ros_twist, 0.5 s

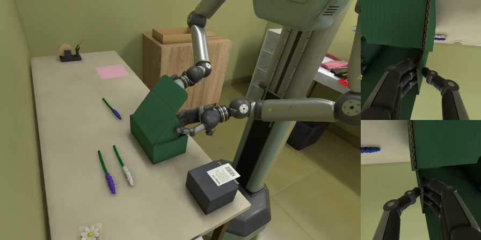R 512 -139 135, 94 22 -25, -22 97 2, 0, tips 0 -9 144, 23 7 146, 0 7 146, -23 7 146. L 508 49 134, 94 -24 -26, 23 97 -4, 0, tips 0 10 144, 23 -7 147, 0 -7 147, -23 -7 146. Base. Camera 840 545 602, -46 -67 -59, -86 50 10

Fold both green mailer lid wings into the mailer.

right_twist: {linear: {x: 0.000, y: 0.000, z: 0.000}, angular: {x: 0.00, y: 0.00, z: 0.00}}
right_gripper: {position: 0.000}
right_thumb: {thumb_x: 0.000, thumb_y: 0.000, thumb_z: 0.000}
right_index: {index_x: 0.000, index_y: 0.000, index_z: 0.000}
right_middle: {middle_x: 0.000, middle_y: 0.000, middle_z: 0.000}
right_ring: {ring_x: 0.000, ring_y: 0.000, ring_z: 0.000}
left_twist: {linear: {x: -0.007, y: 0.000, z: 0.003}, angular: {x: 0.00, y: 0.00, z: 0.00}}
left_gripper: {position: 0.006}
left_thumb: {thumb_x: 0.000, thumb_y: 0.012, thumb_z: 0.000}
left_index: {index_x: 0.000, index_y: -0.013, index_z: -0.001}
left_middle: {middle_x: 0.000, middle_y: -0.015, middle_z: 0.000}
left_ring: {ring_x: 0.000, ring_y: -0.013, ring_z: -0.001}
cmd_vel: {linear: {x: 0.000, y: 0.000}, angular: {z: 0.000}}
